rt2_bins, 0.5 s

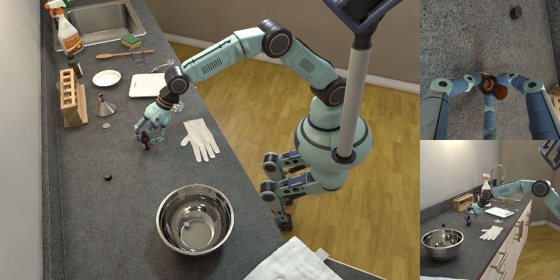R 622 375 49, 45 37 -82, 87 -40 29, 28, tips 0 -24 146, 18 10 146, -19 10 146. Camera 231 1058 838, 15 -67 -73, -98 -20 -1

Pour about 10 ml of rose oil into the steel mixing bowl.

0 126 129 135 127 132 128 230 128 128 128 128 128 128 128 128 128
